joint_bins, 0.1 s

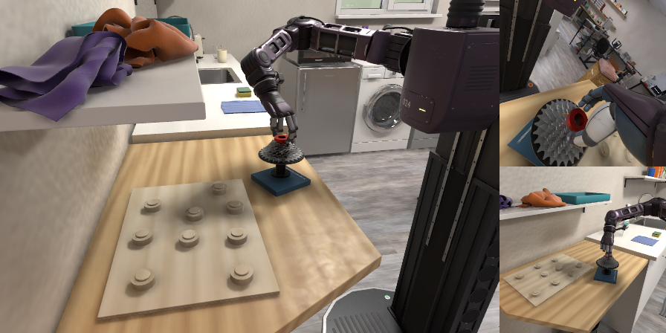R joints 102 47 -111 102 135 -63 -77, 421 -99 1020, -2 3 -100, -43 90 3, 47, tips 13 10 104, 20 69 106, 5 69 105, -8 34 55, -17 33 50. Torso joints 703. Base. Camera 643 704 1335, -15 -89 -44, -99 17 0

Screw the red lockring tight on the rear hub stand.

131 118 123 119 133 114 105 148 128 128 128 128 128 128 128 128 128 128 128 128 128 128 128 128 128 128 128
